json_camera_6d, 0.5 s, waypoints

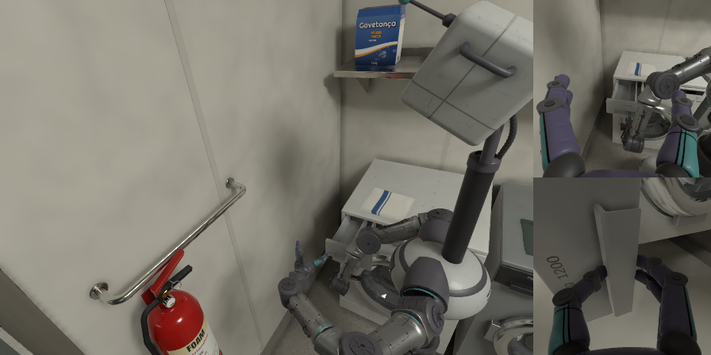R 361 384 1254, 43 -23 87, -1 96 26, 21, tips 0 -18 96, 8 15 98, -8 15 98. L 142 223 872, 46 -48 75, 89 18 -43, 83, tips 0 50 96, 8 -49 97, -8 -49 97. Camera 1803, -13 -83 -54
{"right": {"position": [0.361, 0.384, 1.254], "rotation": [0.902, 0.121, -0.415, -0.008, 0.965, 0.262], "gripper": 0.021, "thumb": [0.000, -0.018, 0.096], "index": [0.008, 0.015, 0.098], "middle": [-0.008, 0.015, 0.098]}, "left": {"position": [0.142, 0.223, 0.872], "rotation": [-0.071, -0.860, -0.505, 0.886, 0.178, -0.429], "gripper": 0.083, "thumb": [0.000, 0.050, 0.096], "index": [0.008, -0.049, 0.097], "middle": [-0.008, -0.049, 0.097]}}

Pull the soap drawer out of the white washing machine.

{"right": {"position": [0.355, 0.389, 1.247], "rotation": [0.904, 0.130, -0.408, -0.022, 0.966, 0.259], "gripper": 0.029, "thumb": [0.000, -0.022, 0.096], "index": [0.008, 0.021, 0.097], "middle": [-0.008, 0.022, 0.097]}, "left": {"position": [0.142, 0.223, 0.871], "rotation": [-0.071, -0.860, -0.505, 0.886, 0.178, -0.428], "gripper": 0.083, "thumb": [0.000, 0.050, 0.096], "index": [0.008, -0.049, 0.097], "middle": [-0.008, -0.049, 0.097]}}
